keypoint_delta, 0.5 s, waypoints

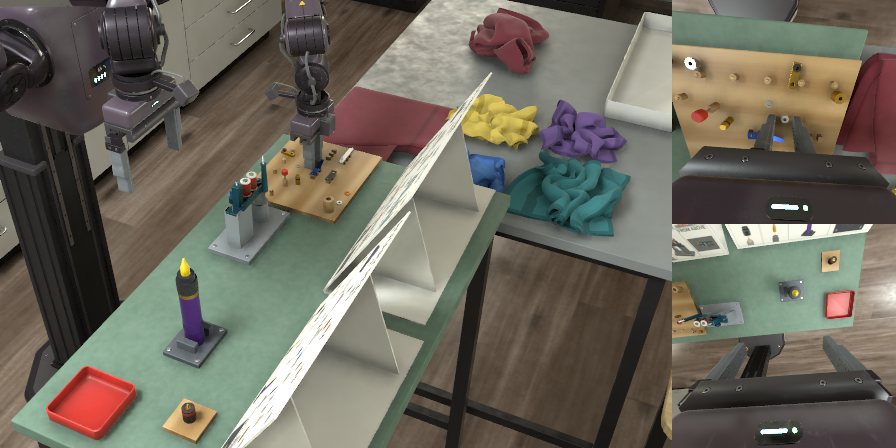R -269 719 1019, 0 100 0, -44 0 -90, 110. L -44 1025 1467, 0 100 0, 44 0 90, 24. Base. Camera 1047, 0 63 77, 100 0 0

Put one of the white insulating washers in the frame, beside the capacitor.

R500500499 L500502501493501489504501511 B500500500
